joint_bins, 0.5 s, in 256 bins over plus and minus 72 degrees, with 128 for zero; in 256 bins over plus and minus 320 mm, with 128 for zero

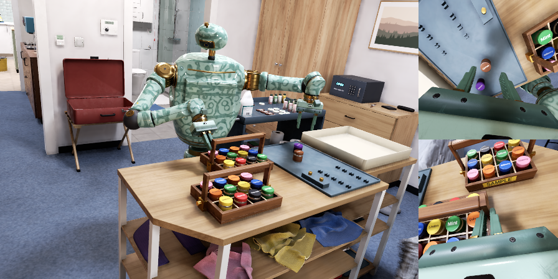R joints 56 34 -64 130 50 -100 -92, 495 -72 109, 71 27 -65, 34 -94 -1, 9. L joints 101 67 -79 102 140 -129 55, 472 379 203, 0 1 -100, -45 -89 -1, 52. Torso joints 297. Base. Camera 1723 -439 617, -90 26 -35, 24 97 10

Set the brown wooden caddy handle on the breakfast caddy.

125 129 126 128 121 131 127 57 128 128 128 128 128 128 128 122 128 128 128 128
